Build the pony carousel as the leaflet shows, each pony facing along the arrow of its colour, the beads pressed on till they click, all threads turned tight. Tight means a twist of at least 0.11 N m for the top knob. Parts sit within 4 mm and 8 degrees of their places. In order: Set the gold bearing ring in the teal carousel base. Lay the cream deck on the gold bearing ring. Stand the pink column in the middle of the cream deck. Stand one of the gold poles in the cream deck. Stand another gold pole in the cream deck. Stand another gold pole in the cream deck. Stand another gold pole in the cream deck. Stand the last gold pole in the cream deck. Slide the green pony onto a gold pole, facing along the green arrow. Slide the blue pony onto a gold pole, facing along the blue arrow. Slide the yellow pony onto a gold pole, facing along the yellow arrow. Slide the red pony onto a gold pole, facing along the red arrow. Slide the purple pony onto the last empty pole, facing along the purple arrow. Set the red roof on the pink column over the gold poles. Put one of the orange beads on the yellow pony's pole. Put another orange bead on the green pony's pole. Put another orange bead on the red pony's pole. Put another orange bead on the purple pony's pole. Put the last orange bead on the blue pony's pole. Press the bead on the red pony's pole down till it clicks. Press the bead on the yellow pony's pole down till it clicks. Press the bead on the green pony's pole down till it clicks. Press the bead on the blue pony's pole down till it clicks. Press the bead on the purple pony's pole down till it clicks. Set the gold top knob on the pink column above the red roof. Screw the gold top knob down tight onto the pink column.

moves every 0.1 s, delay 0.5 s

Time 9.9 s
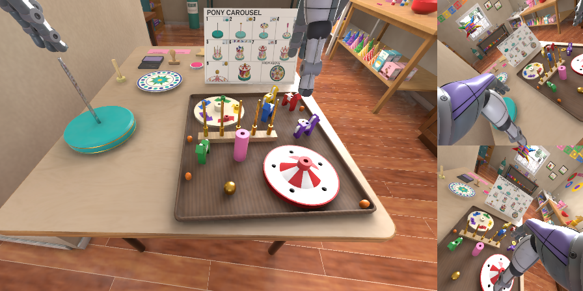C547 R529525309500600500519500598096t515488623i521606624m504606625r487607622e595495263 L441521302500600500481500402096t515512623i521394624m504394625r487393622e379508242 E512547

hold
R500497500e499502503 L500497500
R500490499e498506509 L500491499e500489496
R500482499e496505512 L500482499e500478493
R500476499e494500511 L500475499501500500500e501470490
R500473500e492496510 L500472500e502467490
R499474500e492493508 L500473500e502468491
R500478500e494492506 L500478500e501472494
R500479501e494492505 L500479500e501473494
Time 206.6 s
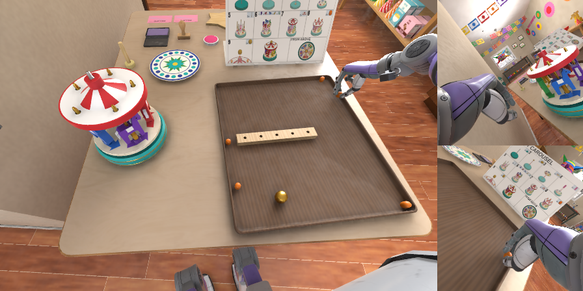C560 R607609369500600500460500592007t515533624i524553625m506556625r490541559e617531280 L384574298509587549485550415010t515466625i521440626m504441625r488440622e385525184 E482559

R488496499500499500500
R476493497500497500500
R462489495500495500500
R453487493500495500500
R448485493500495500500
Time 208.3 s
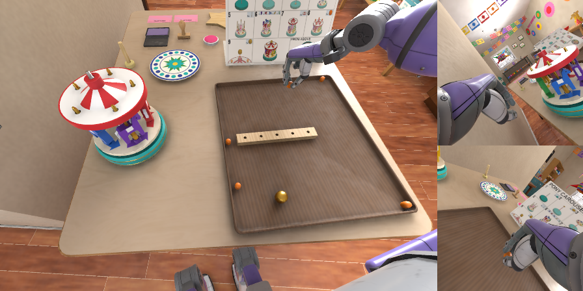C560 R550592360501600501441500581007t515533624i524553626m506556625r490542556e612528287 L384574298509587549485550415010t515466625i521440626m504441625r488440622e385525184 E482559

R445484493500494500500
R445485492500494500500t500508498i498495498r500501500
R444484492500494500500e462490524
R445484493500494500500
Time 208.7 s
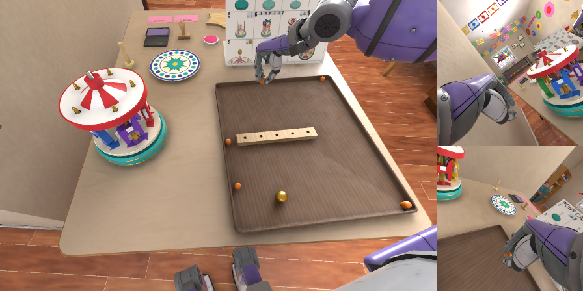C560 R527585357500600500435500576007t515533624i524553626m506556625r490542556e603525297 L384574298509587549485550415010t515466625i521440626m504441625r488440622e385525184 E482559

R444484492500494500500
R444485492500494500500
R445484493501494501500e455492515
R445484493501494501500e454491512
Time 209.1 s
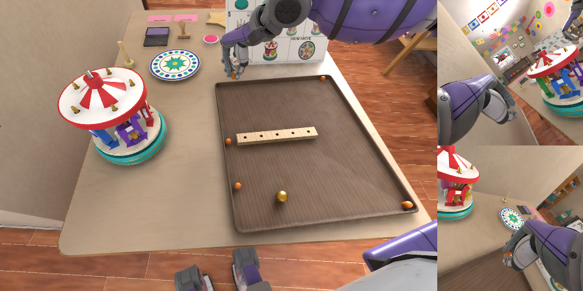C560 R505579353500600500428500570007t515533624i524553626m506556625r490543556e589523308 L384574298509587549485550415010t515466625i521440626m504441625r488440622e385525184 E482559

R446485492500494500500e452491509
R446484492500494500500e451493506
R445484492501494501500e450493503
R445485493501494501500e450493499
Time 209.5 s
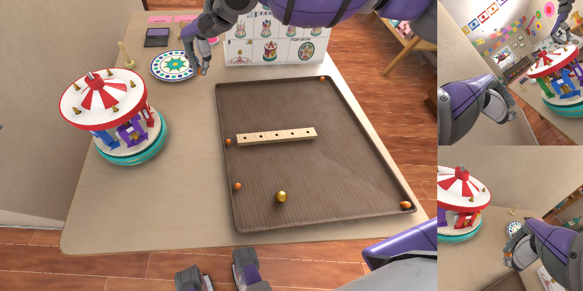C560 R482573350501600500423500564007t515532624i524552625m506556625r490543556e570520315 L384575298509587549485550415010t515466625i521440626m504441625r488440622e385526184 E482559

R447485493500494500500
R448486493500495500500
R456491494501496501500
R472502496501497501500
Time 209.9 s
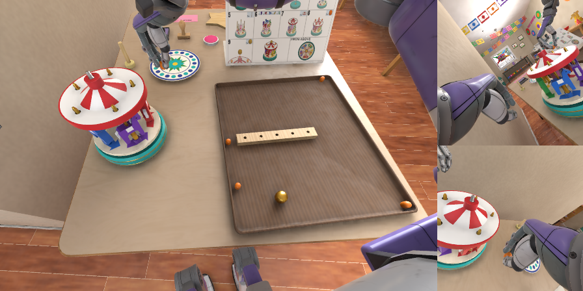C560 R459566346501600500417500556007t515532624i524552625m506556625r490543556e550516317 L384574298509587549485550415010t515466625i521440626m504441625r488440622e385525184 E482559

R487511498
R497511500
hold
hold
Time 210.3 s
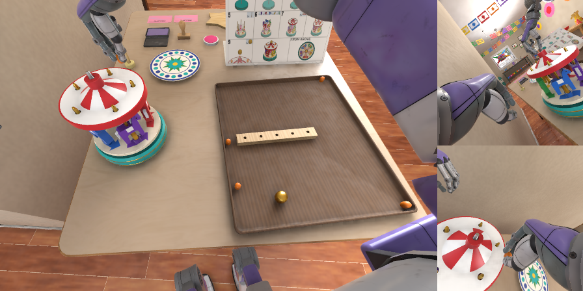C560 R437560343501600500413501550007t515532624i524552625m506556625r490543556e529515314 L384574298509587549485550415010t515466625i521440626m504441625r488440622e385525184 E482559

hold
R500502499
R500504499
R500504499
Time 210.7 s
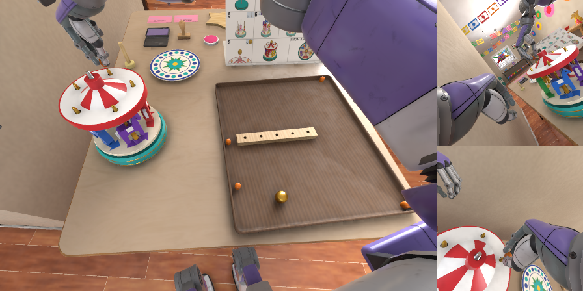C560 R431563342500600501412500548007t515532624i524552625m506556625r490543556e526517314 L384574298509587549485550415010t515466625i521440626m504441625r488440622e385525184 E482559

R500504499
R500504499
R500505500
R500506500
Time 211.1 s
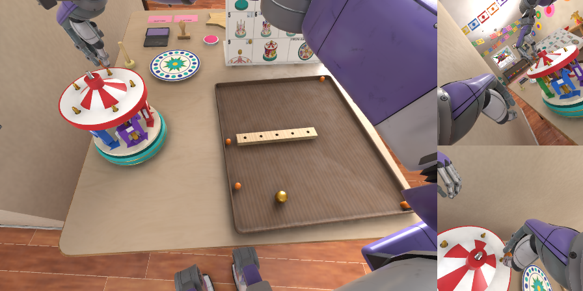C560 R432564342500600501412500548007t515532624i524552625m506556625r490543556e526518314 L384574298509587549485550415010t515466625i521440626m504441625r488440622e385525184 E482559

R500507500
R500505500
hold
hold
